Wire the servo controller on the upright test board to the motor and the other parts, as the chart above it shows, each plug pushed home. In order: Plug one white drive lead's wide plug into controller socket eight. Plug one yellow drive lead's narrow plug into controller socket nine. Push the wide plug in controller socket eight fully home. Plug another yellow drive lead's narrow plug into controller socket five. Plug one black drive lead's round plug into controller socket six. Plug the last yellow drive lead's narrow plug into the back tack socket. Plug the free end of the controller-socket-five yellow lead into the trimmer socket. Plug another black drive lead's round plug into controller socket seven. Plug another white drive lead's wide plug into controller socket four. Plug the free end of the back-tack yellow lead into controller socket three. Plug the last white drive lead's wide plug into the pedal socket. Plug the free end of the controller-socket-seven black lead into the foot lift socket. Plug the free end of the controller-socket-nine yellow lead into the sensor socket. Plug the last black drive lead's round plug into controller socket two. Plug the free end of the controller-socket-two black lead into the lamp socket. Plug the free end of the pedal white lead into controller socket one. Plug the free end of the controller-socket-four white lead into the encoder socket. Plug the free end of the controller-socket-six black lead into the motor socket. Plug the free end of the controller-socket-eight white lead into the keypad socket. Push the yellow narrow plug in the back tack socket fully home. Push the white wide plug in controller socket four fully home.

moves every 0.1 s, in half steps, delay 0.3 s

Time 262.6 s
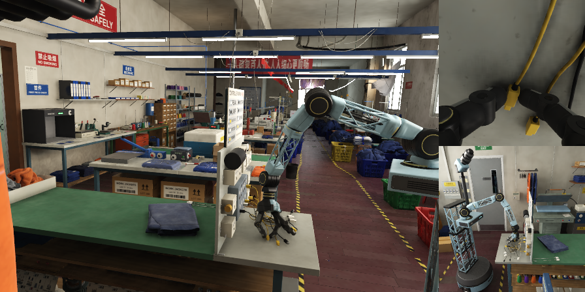C508 R567670625498596472599505512011t500482676i530624657m500517677r470624657e611503606

R503506501i500492506r500492506
R503496501i500492506r500492505
R502486499i500492505r500492505
R500472500i500492505r500492505
R500464500t500515494i500493504m500478491r500492505
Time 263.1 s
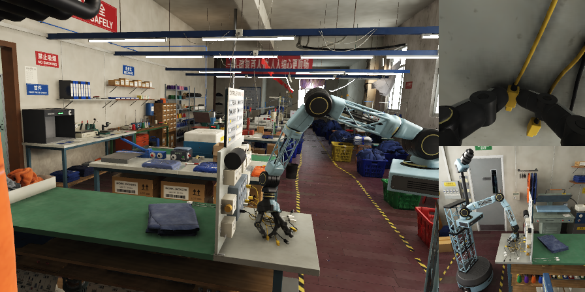C508 R567670625498596472599505512008t500484675i530614666m500515676r470611668e611503606

R500460500t500509497i500492505m500486495r500492505
R500460500t500507497i500492505m500488496r500492504
R501472502t500508497i500494503r500495502
Ri500499500
R502500499499500498500i500500499r500498501
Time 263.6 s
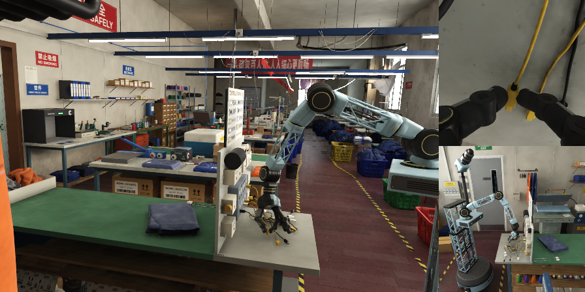C508 R567661625498596473599506512009t500483675i530601674m500515677r470599675e614495604

Ri500498500
Ri500496501
hold
hold
hold
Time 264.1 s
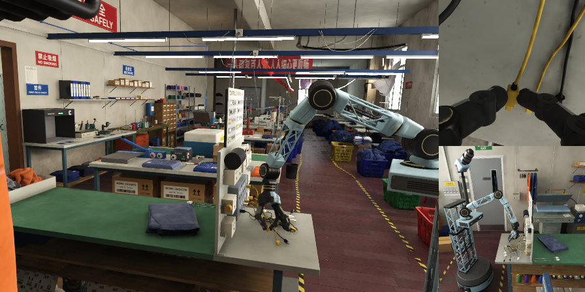C508 R567660625498596472599505511009t500483675i530595676m500515677r470594677e614494604

R500490500
R501478502
R502460504500496500500
R505450507500488500500
R513452514500472500500t500509496m500486494
R522462525500452500500t500508497m500487495
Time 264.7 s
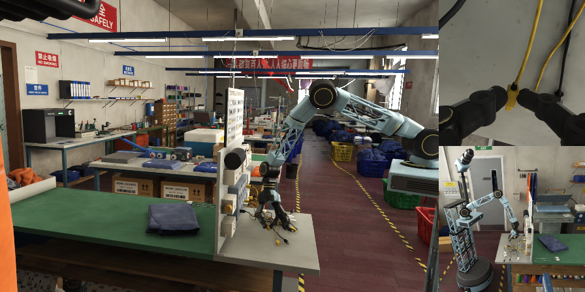C508 R567655625499596472599505513009t500483675i530595676m500515677r470594677e616491603

R529472537500436500500t500510496m500484494r500500499
R534480544500424500500t500513495m500481492
R537484545500420500500t500515494m500478490e502498514
R536484543500418500500t500517492m500475488r500501500e504496509
R536482541500418500500t500519491m500472486e506490508
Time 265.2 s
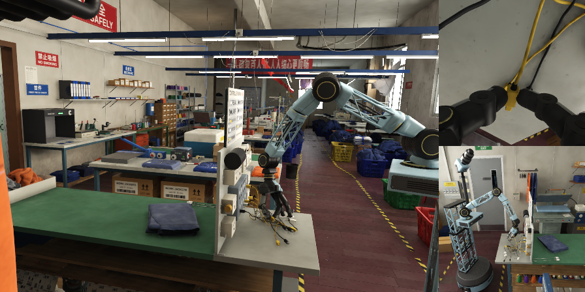C508 R573646631509596474586506550009t500483675i530595676m500515677r470594677e619486605

R538482542499420498500t500520491m500470485e508486508
R540484541499420498500e511484504
R539484540500420500500
R537482540500420500500
R540482541500420500500
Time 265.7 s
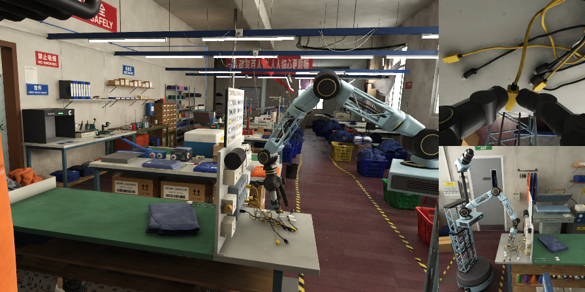C508 R584641645525596488520507598008t500484675i530595676m500515676r470595676e621482609

R538482542502418499500
R537482540502418499500
R533482540502420499500
R528482544499420498500
R518482547499420498500
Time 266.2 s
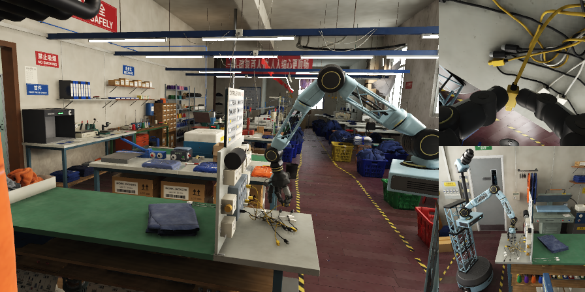C508 R594637656526596508447508584008t500484675i530595676m500515676r470595676e627473611

R511484550502420499500
R503482551502420499500
R499482553500420500500
R494482555500420500500
R494482557502420499500
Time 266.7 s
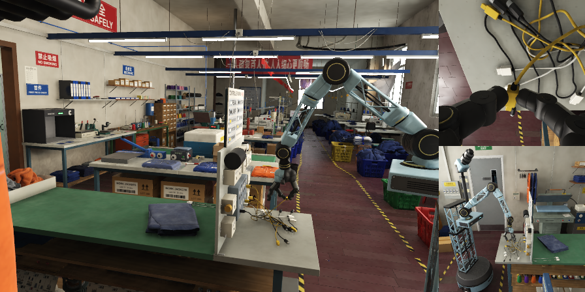C508 R598632669515596524404509525008t500484675i530595676m500515676r470595676e634465617

R492482556502422499500
R489482555500424500500
R490484552500430500500
R490486548500438500500
R490488542500442500500e547494571
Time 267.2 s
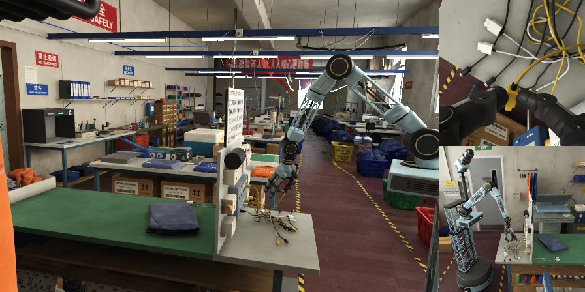C508 R596628682498596528409510459008t500484675i530595676m500515676r470595676e642461628

R490488542500446500500e545496568
R491488543500446500500e548500569
R491488543498446501500e553504575
R490490542498446501500e559510581
R490488542501446502500e565516583
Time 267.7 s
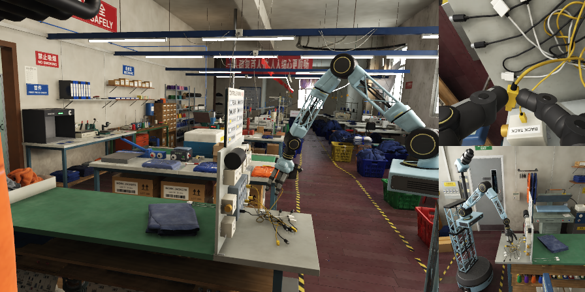C508 R592624695483596522450511414008t500484675i530595676m500515676r470595676e656458651

R493490538501452502500e562518578
R494490531498464501500e553518566
R495494519498476501500e537514545
Re519508522
Rt500518492i500499501m500473487r500499500
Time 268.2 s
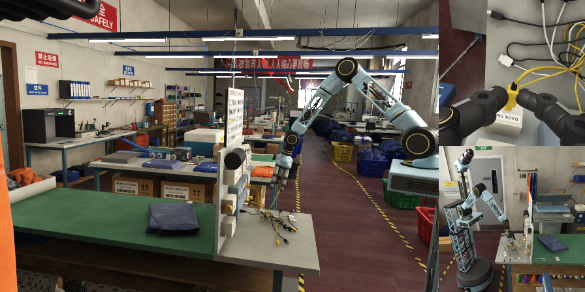C508 R589621705476596512492511401008t500484675i530595676m500515676r470595676e671462670

Rt500513495i500498501m500481492r500497501
Rt500508497i500497501m500487495
Ri500499501r500499500
Ri500501500r500501500
hold
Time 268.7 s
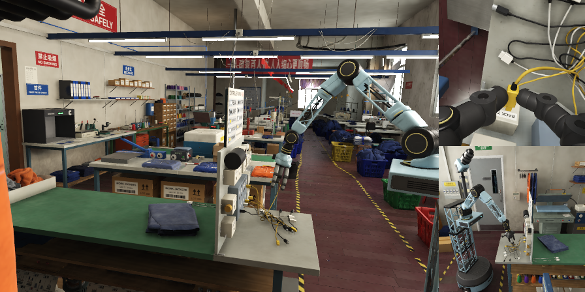C508 R589621706475596511497510401009t500483675i530593677m500515677r470593677e673463673

R504500498 B501500500
R505500496 B503500500
R508500494 B505500500
R510500493 B507500500
R514498492 B508500500
R516498491 B510500500
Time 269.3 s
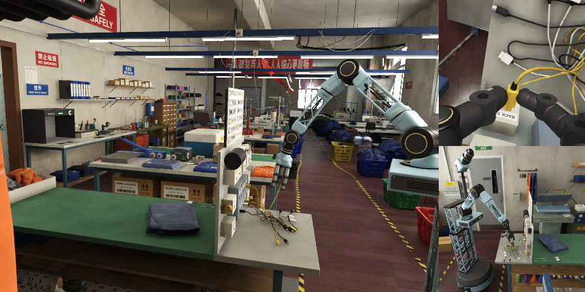C508 R589621706474596511497510401009t500483675i530593677m500515677r470594677e672462673

R519500489 B511500500
R521500489 B513500499
R524500485 B514500499
R524500485 B515500500
R526500484 B515500500
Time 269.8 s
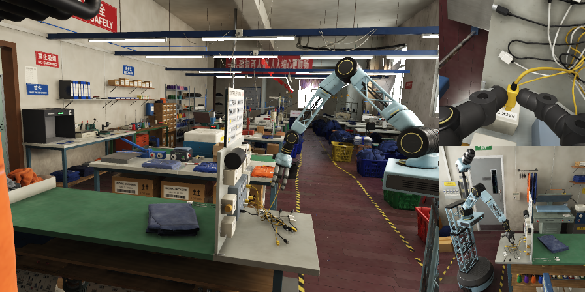C508 R589621706474596511497511401009t500483675i530593677m500515677r470594677e669460674

R526500484 B516500500
R528500483 B516500500
R528500483 B517500500
R528500483 B517500499
R529500485 B516500499
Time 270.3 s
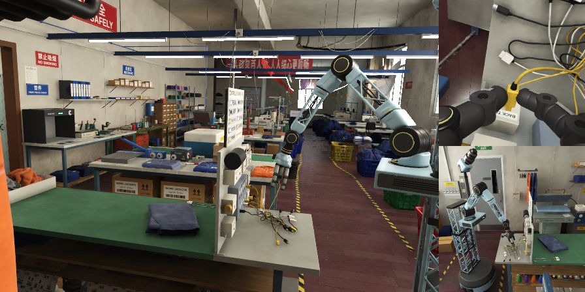C508 R589621706474596511497511401009t500483675i530593677m500515677r470594677e664456675

R529500485 B516500500
R526498484 B516500500
R521500484 B515500500
R520500487 B513500500
R523500488 B512500500
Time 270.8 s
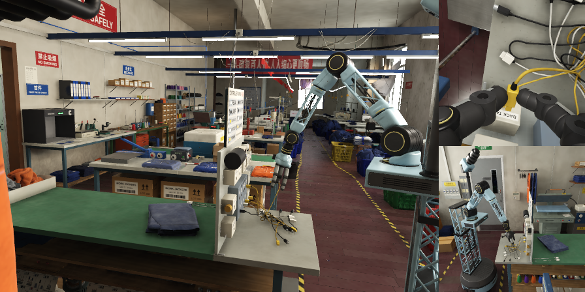C508 R589621707474596511497510401009t500483675i530593677m500515677r470594677e658453677

R521498489 B511500500
R515500489 B510500500
R512500493 B508500500
R510500493 B507500500
R508498494 B505500500
